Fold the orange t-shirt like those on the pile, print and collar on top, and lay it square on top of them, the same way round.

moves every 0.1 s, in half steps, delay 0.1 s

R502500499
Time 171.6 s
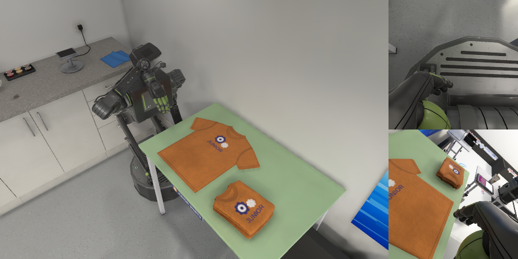C543 R448721539501600500560499420096t515488623i521606624m504606625r487607622l472604602e380705513 L439909621426567494437434541096t515512623i521394624m504394625r487393622l472395602e439811687

R501496497 L500496500
R501488497e500490500 L502488499e500488500
R502478499e500476500 L502476499e502478499
R504468498e500466500 L500468500e502466499
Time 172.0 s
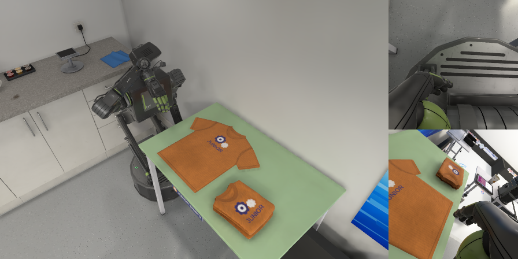C543 R448719539501600500560499420096t515488623i521606624m504606625r487607622l472604602e380704513 L439908621426567494437434541096t515512623i521394624m504394625r487393622l472395602e439810688

R503460496e500460500 L500458500e500460500
R501450497e501456502 L500450500e497456504
R501448497e502456504 L502448499e497456504
R502454499e501458502 L500454500e498458501
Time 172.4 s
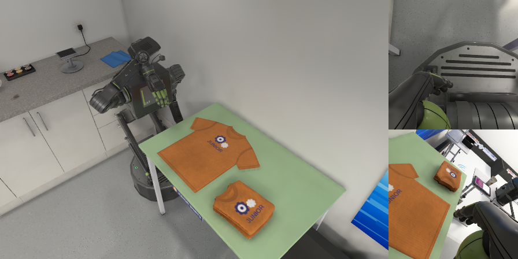C543 R448709538501600500559499420096t515488623i521606624m504606625r487607622l472604602e380695513 L439898621426567494437434541096t515512623i521394624m504394625r487393622l472395602e438801688

R502460499e500458500 L500460500e500460500
R502460499e500460500 L500460500e502460499
R502458499e500460500 L501458497e500460500
R502460499e500460500 L501460497e500462500
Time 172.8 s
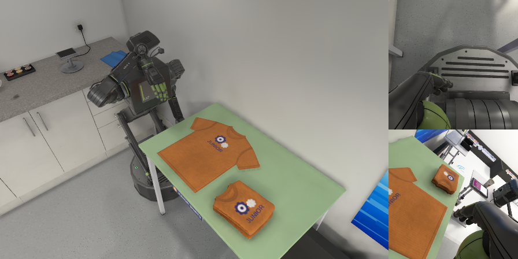C543 R448700539501600500560499420096t515488623i521606624m504606625r487607622l472604602e380686514 L439888621426567494437434541096t515512623i521394624m504394625r487393622l472395602e438792688

R501464497e499462498 L500462500e502462499
R501462497e499462498 L500460500e502460499
R502458499e500458500 L500458500e500458500
R500458500e500458500 L500458500e500460500
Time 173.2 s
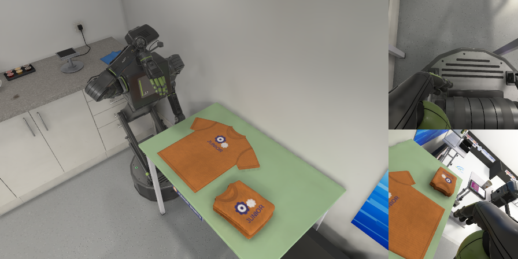C543 R448691538501600500560499420096t515488623i521606624m504606625r487607622l472604602e380677513 L439880620426567494437434541096t515512623i521394624m504394625r487393622l472395602e438783688

R500458500e500460500 L500458500e500460500
R502462499e500462500 L502460499e500462500
R502462499e500462500 L502462499e501462497
R501460497e500460500 L500460500e501460497
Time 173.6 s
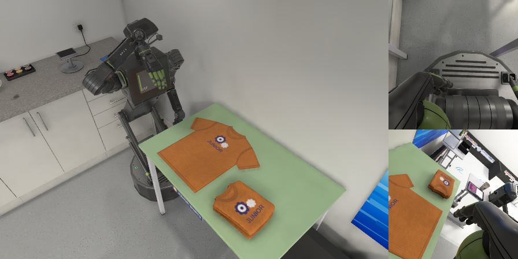C543 R449683539501600500560499420096t515488623i521606624m504606625r487607622l472604602e380668514 L439871621426567494437434541096t515512623i521394624m504394625r487393622l472395602e438774688

R501458497e500458500 L500458500e500458500
R502458499e500458500 L500458500e500460500
R500464500e499462498 L500464500e503462496
R500474500e498468496 L500474500e504468494
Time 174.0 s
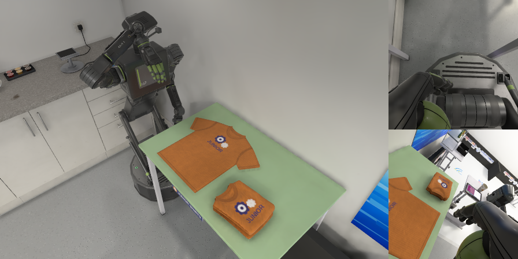C543 R449674538501600500560499420096t515488623i521606624m504606625r487607622l472604602e380659514 L439862620426567494437434541096t515512623i521394624m504394625r487393622l472395602e438765688

R500486500e498482496 L500486500e504482495
hold
hold
hold
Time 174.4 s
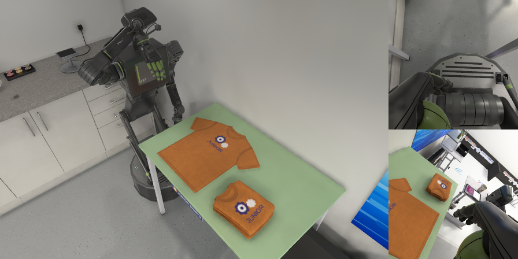C543 R449671538501600500560499420096t515488623i521606624m504606625r487607622l472604602e380655513 L439860620426567494437434541096t515512623i521394624m504394625r487393622l472395602e439761687

hold
hold
R502498499 B497499500
B488495500
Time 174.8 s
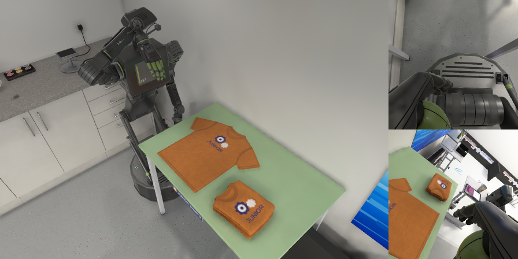C543 R448671539501600500560499420096t515488623i521606624m504606625r487607622l472604602e380655513 L439859621426567494437434541096t515512623i521394624m504394625r487393622l472395602e439761687

B475490500
B462485500
B452481500
B448480500
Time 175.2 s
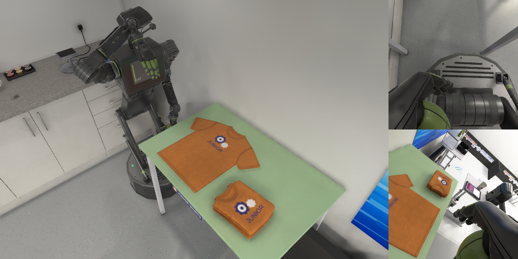C543 R438671545501600500559500420096t515488623i521606624m504606625r487607622l472604602e371655519 L428860627426567494437434541096t515512623i521394624m504394625r487393622l472395602e430761693

B449480500
B455482500
B465486500
B478491500
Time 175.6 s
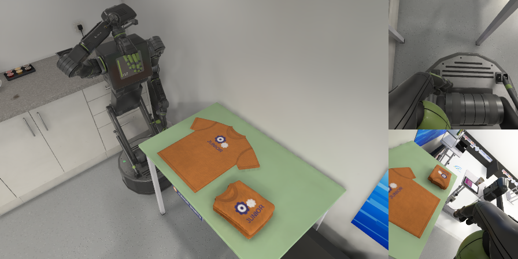C543 R416671559502600500560499420096t515488623i521606624m504606625r487607622l472604602e351655531 L407859640426567494437434541096t515512623i521394624m504394625r487393622l472395602e410761706

B491497500
hold
hold
hold
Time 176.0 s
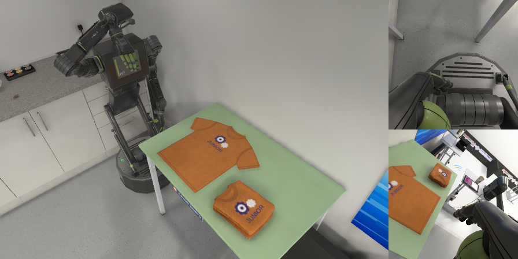C543 R415671560501600500559500420096t515488623i521606624m504606625r487607622l472604602e346655534 L405859642426567494437434541096t515512623i521394624m504394625r487393622l472395602e405761709

hold
hold
hold
hold
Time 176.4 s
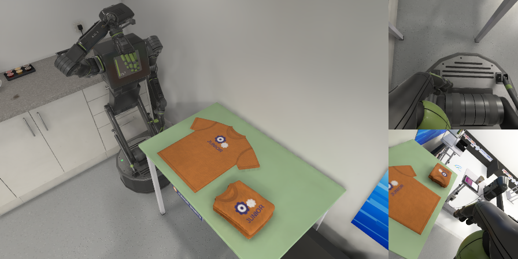C543 R414671560501600500560499420096t515488623i521606624m504606625r487607622l472604602e346655534 L404859642426567494437434541096t515512623i521394624m504394625r487393622l472395602e405761709

hold
R504504495t500505501i500495501m500494500r500494500l500496502 L507492505499502498500t500495501i500505501m500506500r500506500l500504502
R506508495497500499500t500512501i500488501m500488500r500488500l500491505e489496501 L514482513497502495500t500489501i500512501m500512500r500512500l500509505e514488524
R507512492t500512501i500486501m500488500r500488500l500492504e486494503 L519476520496502493500t500488501i500514501m500512500r500512500e525482537
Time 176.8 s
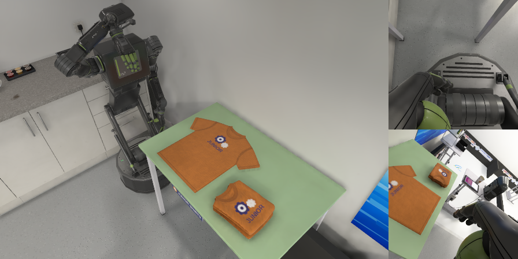C543 R415672559501600500560499420096t515490624i521603625m504603625r488603622l472602603e346655534 L405858643427568495437435542096t515510624i521397625m504397625r488396622l472398603e405760710

R507514492496500497500t500513500i500488500m500488500r500488500l500494503e487496500 L523472520495504491500t500487500i500512500m500512500r500512500l501506503e523478536
R510518488496500497500t500512500i500489500m500488500r500488500l501492503e485496501 L532466519496506488500t500488500i500511500m500512500r500512500l501509503
R512520485496500497500t500512500i500489500m500488500r500488500l501492503e481492503 L540460518495508485500t500488500i500511500m500512500r500512500l501510503
R513524482496500497500t500506500i500498500m500499500r500494500l501491502e480492505 L547454514492510484500t500494500i500503500m500501500r500507500l500509502
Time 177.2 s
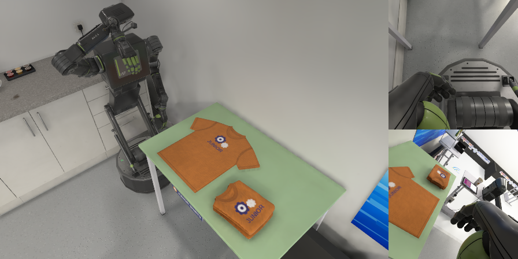C543 R417676557503600497559496420065t515507624i521586626m504587625r488587622l472592608e343654535 L412852647432574495433442546066t515494624i521414625m504413625r488412622l473408608e409756717

R513526482495500496500t501519498i500491499m500496499r500495500l500492501e482494505 L553450507491510482500t501481498i500509499m500504499r500505500l500507500
R514530479495500496500t500505500i500497500m500498500r500498500l500495500e491506496 L559448501491512478500t500495500i500503500m500502500l500504500
R516532478494500496500t501519497i500488499m500492499e500514491 L564444494489514474500t501481497i500512499m500509499
R518536478494500496500t499493500i500502500m500497500e504518489 L569442485486516473500t499507501i500498501m500503501
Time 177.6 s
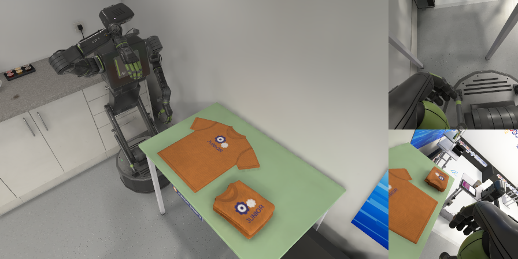C543 R420682553505600493559491420046t515520624i521578625m504582625r488581622l473583610e340653535 L424841649445583495429456556046t516480624i521422625m504418625r488419622l473417609e412749725

R518538478495500496500m500499500 L568440479486516473500i500497500m500501500
R518536478495500496500t499488501 L562442473486512473500
R516538478494500496500t500495501 L560444463483510475500
R516538478495500496500 L556446460480508474500
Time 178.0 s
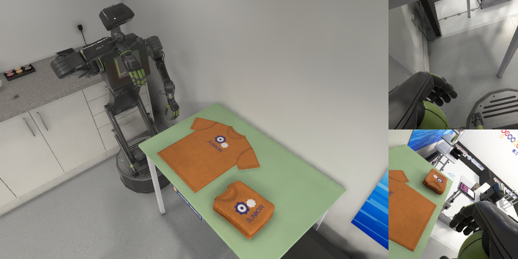C543 R424690548508599489559486420051t515514624i521580625m504580625r488581622l473583609e341658533 L440829644462592490429478567051t515486625i521420625m504420625r488419622l473417609e417746729

R514538479496500497500 L552448458480506474500
R514538479496500497500 L548448458478504475500
R514538479496500497500 L546444459478504475500e493504495
R514540479496500497500 L544442459478504475500
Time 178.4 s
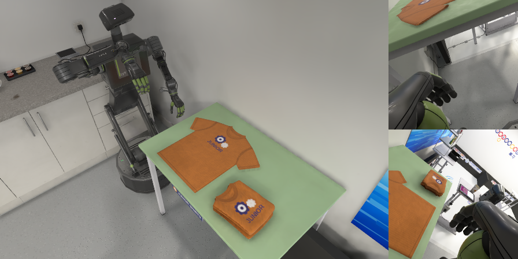C543 R428699543510599486559483421052t515513624i521580625m504580625r488581622l473583609e342662530 L452817634480595477430502572052t515487625i521420625m504420625r488419622l473417609e420745729

R512540480496500497500 L543442460478502475500
R513540482 L539440462478502475500
R514540484499500498500 L538438465477502473500
R512540483 L536436468477502473500
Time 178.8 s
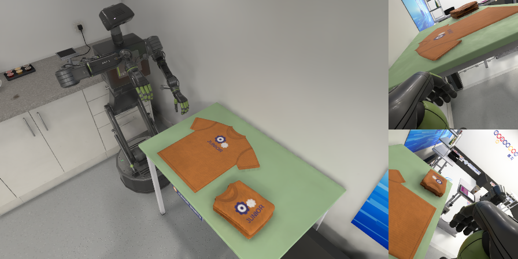C543 R431708539512598484559481421052t515514624i521580625m504580625r488581622l473583609e344668528 L462804625497592462435527571052t515487625i521420625m504420625r488419622l473417609e419747728

R510542484497500499500 L534434469478502475500
R510542484 L536432468480502474500
R511542486 L541432466482502473500
R512542485 L550438466486502471500
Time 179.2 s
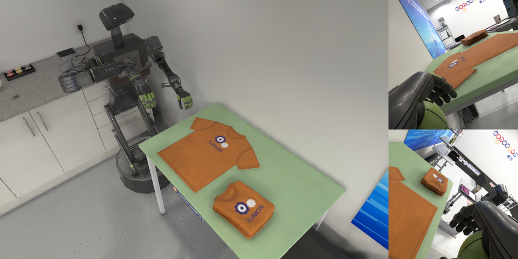C543 R434718535512598483558479422052t515514624i521580625m504580625r488581622l473583609e345673526 L471789618514584448444550566052t515487625i521420625m504420625r488419622l473417609e418748727

R511542486 L556442465490502471500
R512542487 L563448461496502475500
R512544487502500499500 L569454456503502479500
R509544487 L570454453505500484500
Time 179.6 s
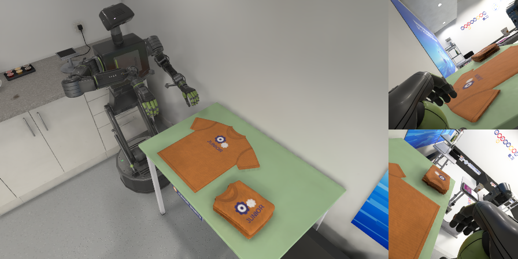C543 R437728532512598483558479421052t515514624i521580625m504580625r488581622l473583609e347679524 L485777609529577443456564564052t515487625i521420625m504420625r488419622l473417609e426754722

R509542487 L568452452504498487500
R507542487500500500500 L564450454505498488500
R508542489e511518499 L564448454507496492500
R506542490 L567450455512494496500
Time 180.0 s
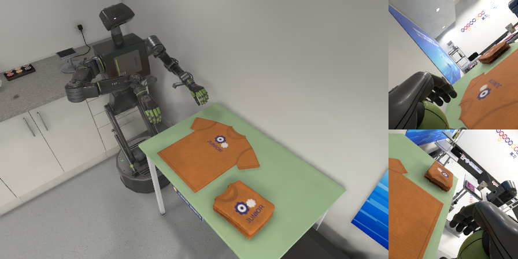C543 R439738529512598484559480421052t515514624i521580625m504580625r488581622l473583609e349685523 L501767599537576447462565566052t515487625i521420625m504420625r488419622l473417609e445760712

R506542490503500501500 L569460456514494502500
R506544490 L570478462520494508500
R506542490 L568494470522492513500
R504542491501500502500 L557504480522492518500
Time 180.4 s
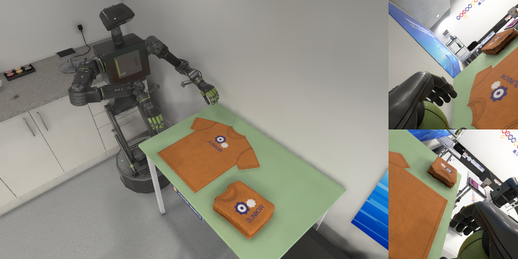C543 R441748527511598485559482421052t515514624i521580625m504580625r488581622l473583609e351690523 L517761590537584460457554572052t515487625i521420625m504420625r488419622l473417609e466758699

R503542492e509518500 L543510487522494520500
R496484506499500498500 L499498503500500500500
hold
hold
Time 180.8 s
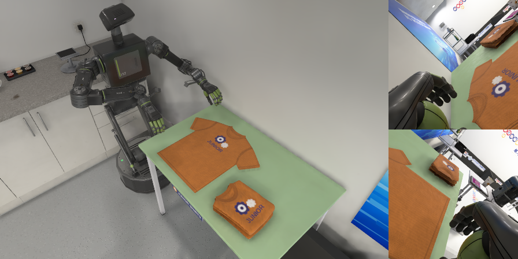C543 R442749526511598485559481421052t515514624i521580625m504580625r488581622l473583609e352693523 L519762589534586463454550573052t515487625i521420625m504420625r488419622l473417609e472756695

hold
hold
Le495508494
Le477526480
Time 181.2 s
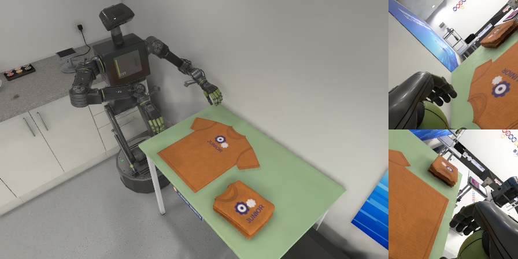C543 R441750526511598485559482421052t515514624i521580625m504580625r488581622l473583609e351692523 L519762589535586463454550574052t515487625i521420625m504420625r488419622l473417609e472756695

Le461540468
Le457544459
Le454542454
Le452538450
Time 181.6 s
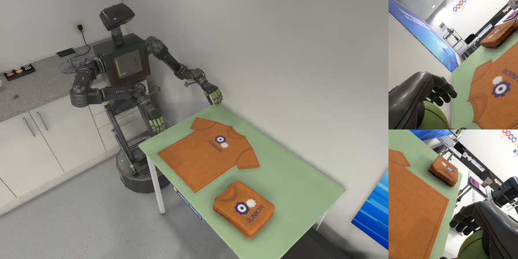C543 R442750526511598485559482421052t515514624i521580625m504580625r488581622l473583609e351692523 L520761589535586463454550573052t515487625i521420625m504420625r488419622l473417609e465763689

L498498501e453534448
L498500501e454530445
Le468520460
L496498502
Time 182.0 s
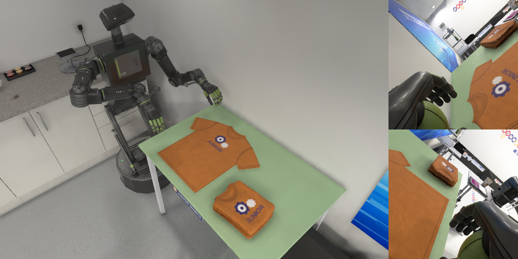C543 R441750526511598485559482421052t515514624i521580625m504580625r488581622l473583609e351692523 L520761589535586463454550573052t515487625i521420625m504420625r488419622l473417609e455771678

hold
hold
hold
hold
B505499500
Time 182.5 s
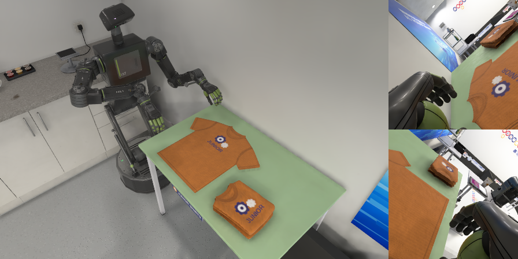C543 R441750526511598485559482421052t515514624i521580625m504580625r488581622l473583609e351692523 L520761589535586463454550573052t515487625i521420625m504420625r488419622l473417609e453772676

B516498500
B528497500
B539497500
B546496500
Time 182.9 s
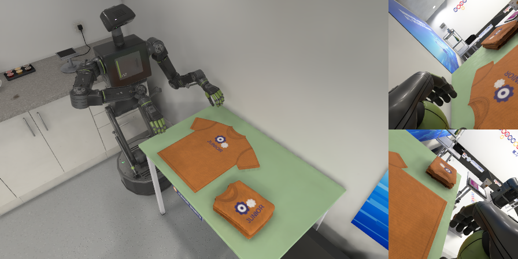C543 R445749520511598485559481421052t515514624i521580625m504580625r488581622l473583609e355692517 L523761583535586463454551573052t515487625i521420625m504420625r488419622l473417609e456772670

B549495500
B548495500
B543496500
B534497500
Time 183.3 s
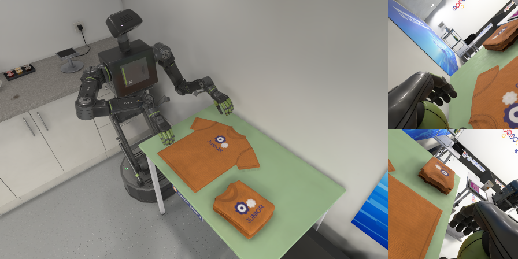C543 R457750500511598486559482421052t515514624i521580625m504580625r488581622l473583609e365692500 L535762563535586463454550574052t515487625i521420625m504420625r488419622l473417609e467772652

B523498500
B510499500
hold
hold
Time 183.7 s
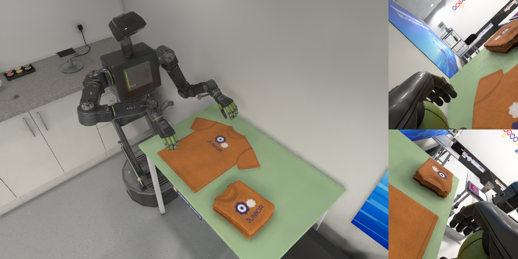C543 R461750493511598486559482421052t515514624i521580625m504580625r488581622l473583609e371692490 L539762556535586463454550573052t515487625i521420625m504420625r488419622l473417609e473772643

hold
hold
hold
hold
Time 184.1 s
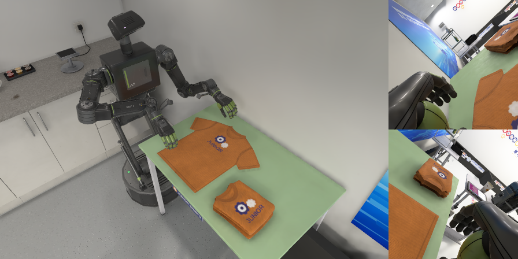C543 R461750494511598485559482421052t515514624i521580625m504580625r488581622l473583609e371692491 L539761557535586463454550573052t515487625i521420625m504420625r488419622l473417609e473772643

hold
hold
hold
R498498501
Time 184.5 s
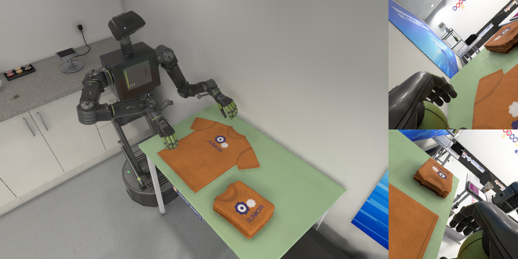C543 R461750494511598485559482421052t515514624i521580625m504580625r488581622l473583609e371692490 L539761557535586463454550573052t515487625i521420625m504420625r488419622l473417609e473772643

R502498499
R512496501499496498500e507510501
R528492502498494496500e514522502
R543488501497492495500e521538503 Le505506497
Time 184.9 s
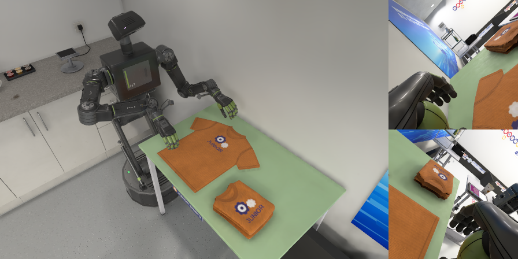C543 R463749494512598485560481422052t515514624i521580625m504580625r488581622l473583609e371693490 L539761557535586463454550573052t515487625i521420625m504420625r488419622l473417609e473772643

R553486498496490493500e527552504 Le504500498
R559486492495488494500e529558508
R560492485496490493500e532574515
R555498476499494494500e531584520
